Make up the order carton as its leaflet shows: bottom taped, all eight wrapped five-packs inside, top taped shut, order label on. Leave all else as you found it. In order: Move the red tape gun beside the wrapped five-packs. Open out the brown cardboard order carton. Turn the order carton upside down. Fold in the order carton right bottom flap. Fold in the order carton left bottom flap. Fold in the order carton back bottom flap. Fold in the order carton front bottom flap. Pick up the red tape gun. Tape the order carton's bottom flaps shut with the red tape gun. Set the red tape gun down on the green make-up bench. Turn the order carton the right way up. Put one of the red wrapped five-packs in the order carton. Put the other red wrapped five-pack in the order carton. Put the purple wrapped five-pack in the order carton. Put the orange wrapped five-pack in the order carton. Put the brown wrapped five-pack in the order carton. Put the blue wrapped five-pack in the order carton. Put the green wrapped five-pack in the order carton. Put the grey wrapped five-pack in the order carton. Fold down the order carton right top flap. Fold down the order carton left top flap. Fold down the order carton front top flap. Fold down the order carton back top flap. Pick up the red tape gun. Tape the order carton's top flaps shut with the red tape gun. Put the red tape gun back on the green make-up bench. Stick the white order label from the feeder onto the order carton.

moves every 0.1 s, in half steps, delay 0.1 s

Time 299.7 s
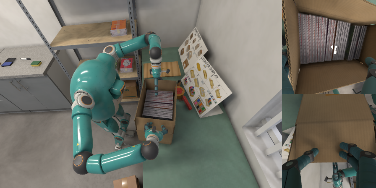C551 R503688339516564575402504518050t500466645i512533647m488532646e420665286 L508682403502595468489469406126t500591634i512409635m488408635e502644494

R521514552482502491500 L479520446493500498500m500503502
R525522547481504491500 L475534449497498497500
R529528539479504492500m500500501 L475542453503498497500i500503502m500505503
R531534532479504494500 L473548462509498495500m500506504
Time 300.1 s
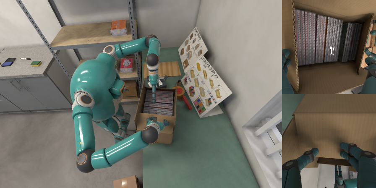C551 R507692349522573565402513518051t500466645i512533647m488534646e424664287 L504687392505594467488467406126t500591634i512408634m488406634e504645486

R531538526480504498500m500499500 L475554468513496496500i500504503m500507505e498500448
R528538521481504500500i500498500 L479560473519496494500
R520538517481504500500i500497500 L485562478523498493500m500508504
R512536511485502500500 L488564483525498494500m500508504
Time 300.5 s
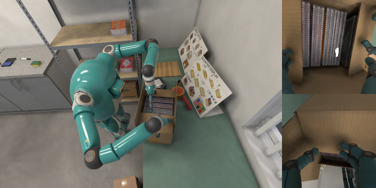C551 R513698354524581553403517518051t500466645i512535647m488533647e432664290 L500698386509597480487481403126t500591634i512410636m488408635e503645473

R508528506488502502500 L494560487525498494500m500507504
R503520503492502501500i500497500 L497548490519498494500
R503514501496502499500 L498532494511498496500i500500499m500506504
R502510499 L497516499i500499499
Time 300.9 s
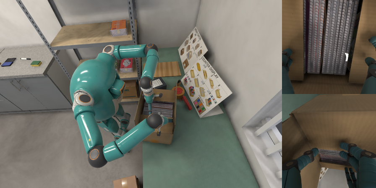C551 R514703355524585547403517517050t500466645i512533646m488533647e435665292 L499709384513599497487498401126t500591634i512411637m488409635e502647460

L500508500m500507504
Lm500507504
Lm500507504
Ri500499501 L500502500
R501498497499500498500 Lm500507504
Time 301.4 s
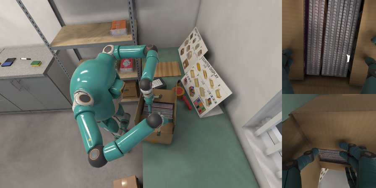C551 R514704356524585546403517518050t500466645i512532646m488533647e435665292 L499710384514599498488500401126t500591634i512410636m488409636e501648458

R503482495498500494500
R503458491496500487500
R504428486495500478500i500501500 Li500502501m500505503
R505408484494500475500 L500504500500500500500t500495503i500506503m500507504
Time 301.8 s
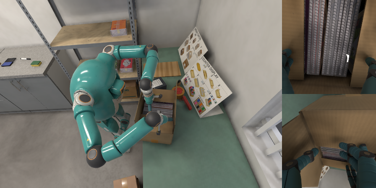C551 R515694354532584544405527517049t500466645i512532647m488533647e433661291 L499710384514599497488499401126t500591634i512410636m488410636e501648459

R507404481494500475500 Lt500490506i500510505m500510505
R512406484494500475500 Lt500489507i500509505m500511506
R519408486493500473500
R539422492494500475500 Lt500493504i500501501m500506504
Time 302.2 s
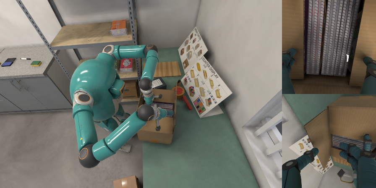C551 R518674350548578540412546516050t500466645i512533647m488533647e430654290 L499710384514599497488499401126t500586638i512419641m488414638e501647458

R570450501496500480500 Lt500497502i500497499m500503502
R591474509497500484500 Lt500499500i500495497m500501500
R598484511496500487500 Lt500502499i500494497m500499499
R591496509496500487500e558502536 Lt500503498i500495497
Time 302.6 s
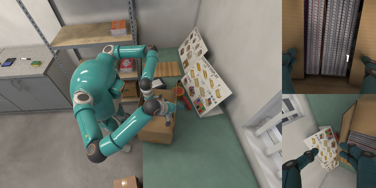C551 R533666351557573539418556514050t500466645i512533647m488533647e438654294 L499710384514599497488499401126t500585638i512417640m488414639e501648458

R576524509496502489500e542510527 Li500496498m500498499
R542540508499502492500 Lt500503499m500498499
R495540510 Lt500503499i500498499m500497499
R460524513499500498500 Lt500502499i500498499
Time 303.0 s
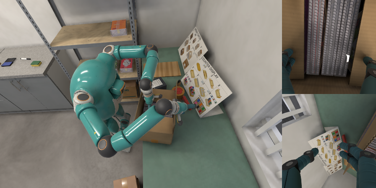C551 R545671353561570537422561513050t500466645i512533647m488533647e447656300 L499710384514599497488499401126t500588637i512412638m488413638e502648458

R444516516 Lm500498499
R444516516 Lt500501499
R447524517
R444534516502500506500i500507500
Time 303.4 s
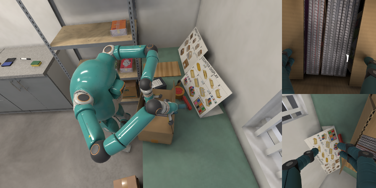C551 R534674356562569536423562513047t500466645i512526646m488533647e440657295 L499710384514599497488499401126t500590636i512411637m488412637e501648459

R442550514504500511500i500510500
R449566510504500520500i500513501
R468578498505500528500i500514501
R490578488506500534500i500512501
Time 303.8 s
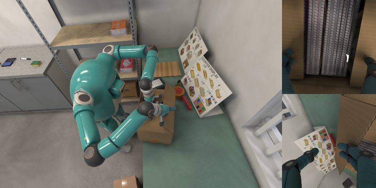C551 R523684358555575538417554514048t500466645i512529646m488533647e434658291 L499710384514599497488499401126t500590635i512411637m488411637e501648459

R511572488508500537500i500511501
R522562491508500537500
R519550494506500532500
R511542496504500526500 Lm500499499
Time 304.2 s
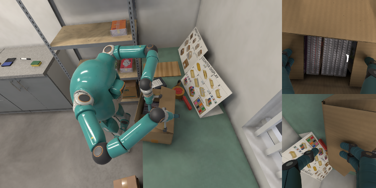C551 R525697356534584542406529516051t500466645i512535646m488533647e440663295 L499710384514599497488499401126t500590635i512411637m488411637e501648459

R506534498502500518500
R503524497501500510500i500504501
R501514497499500504500
R501510497i500503501
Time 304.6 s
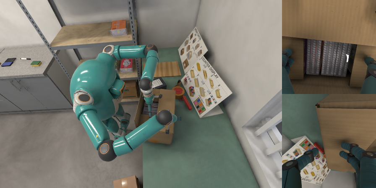C551 R526701356523587544403518517052t500466645i512536646m488533647e446665298 L499710384514599497488499401126t500590635i512411637m488411637e501648459

Ri500502502
R501508497500500500500
Ri500501502 L501498502t500501499i500499499
Ri500500501 L501482502501498504500t500502498i500497498m500497498
